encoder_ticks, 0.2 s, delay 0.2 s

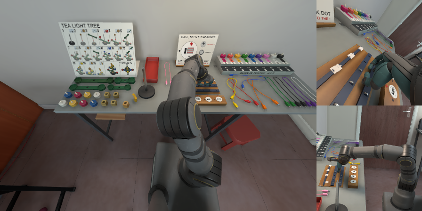R joints 105 -32 96 104 -7 55 87, 484 -58 25, 17 -3 -98, 11 -99 5, 4, tips 15 27 90, 15 52 92, 6 37 62. Torso joints 239. Base. Camera 11 166 478, 56 5 -83, 9 -100 0
3248,1684,3144,3236,1969,2675,3038,4,15,27,90,15,52,92,6,37,62,239,0,0,2048

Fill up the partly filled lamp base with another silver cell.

3292,1663,3174,3202,1995,2708,3054,5,14,27,90,15,52,92,6,37,62,239,0,0,2048
